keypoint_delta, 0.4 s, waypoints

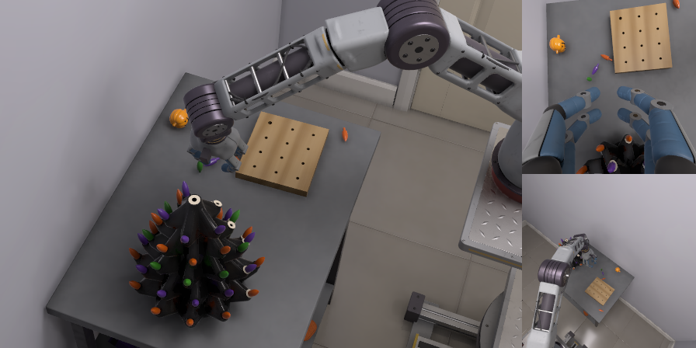R -24 1389 1112, 7 93 35, 93 6 -36, 23, tips 18 -20 146, 18 20 146, -18 20 146, -18 -20 146. Camera 1545, 4 79 61, 100 -4 0

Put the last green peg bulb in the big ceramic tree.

R464562566486486521482481550t500500500i500500500m500500500r500500500
